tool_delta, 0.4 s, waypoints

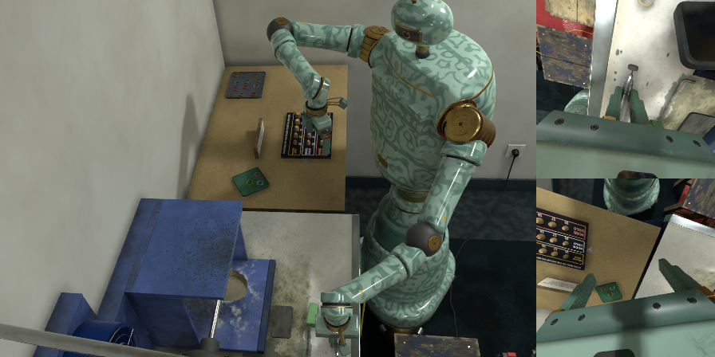R 54 1131 1243, 0 100 0, 38 0 -93, 110. L 61 1343 644, 1 100 0, -99 1 10, 15. Base. Camera 1358, -7 72 69, 100 10 0

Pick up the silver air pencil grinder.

R500500500500500500500 L478506442495499502485 B500500500
